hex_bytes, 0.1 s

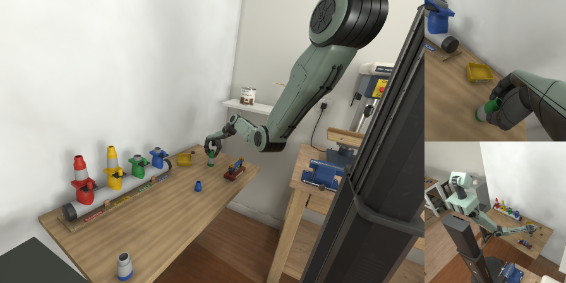R 52 529 1086, -2 100 1, -81 -2 58, 25, tips 20 33 148, 31 77 150, 8 77 149, -13 52 67. Base. Camera 610, 4 38 92, 99 -10 0

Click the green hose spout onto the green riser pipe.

8008027B3800800800E8E800800800800800800800800800800800800800800800
